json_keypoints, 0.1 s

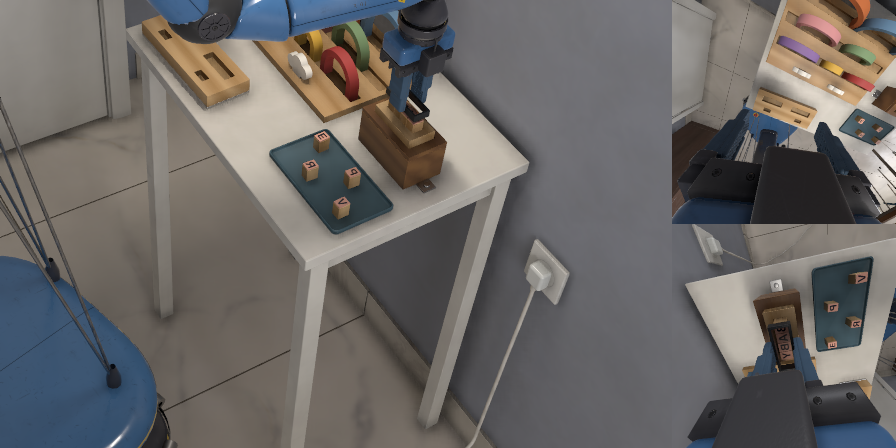R 538 -426 126, 0 0 -100, -97 24 0, 27. L 530 -41 255, 0 0 -100, 0 -100 0, 94. Base. Camera -508 -1109 1243, 53 39 -75, 68 -73 9
{"right": {"points": [538.2, -426.2, 245.9, 561.4, -431.8, 126.0, 515.3, -420.2, 125.9]}, "left": {"points": [530.3, -41.2, 374.8, 530.3, -98.2, 254.8, 530.3, 15.8, 254.8]}, "base": [0.0, 0.0, 0.000]}

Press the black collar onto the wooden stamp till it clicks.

{"right": {"points": [537.3, -425.9, 245.3, 547.2, -428.2, 125.3, 527.8, -423.3, 125.3]}, "left": {"points": [530.4, -41.2, 374.9, 530.4, -98.2, 254.9, 530.4, 15.8, 254.9]}, "base": [0.1, 0.0, 0.000]}
